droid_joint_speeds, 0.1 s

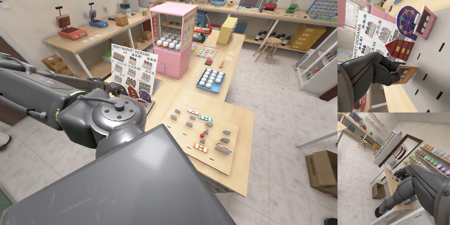R joints 11 103 15 123 78 -57 44, 479 -349 1313, 39 0 -92, 92 0 39, 81, tips 13 -10 103, 18 89 104, 3 90 105, -11 90 102, -24 88 86. L joints 73 132 -122 98 4 -6 64, 97 708 942, -13 40 -91, -93 -37 -3, 0, tips 13 -31 104, 20 -44 106, 5 -44 106, -8 -35 50, -18 -34 46. Torso joints 812. Base. Head 57 54. Camera 90 62 1474, 32 50 -80, 84 -55 0

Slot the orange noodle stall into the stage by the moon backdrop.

[0.01, -0.01, 0.00, 0.00, 0.00, -0.01, -0.01, 0.00, 0.000, 0.000, 0.000, 0.000, 0.000, 0.000, 0.000, 0.000, 0.000, 0.000, 0.000, 0.000, 0.000, 0.000, 0.000, 0.07, -0.39, -0.18, -0.50, 0.28, -0.09, 0.17, 1.00, 0.000, 0.000, 0.000, -0.002, 0.014, -0.013, 0.000, 0.000, 0.000, 0.000, 0.000, 0.000, -0.003, -0.010, -0.011, 0.000, 0.000, 0.000, 0.00, 0.00, 0.00]
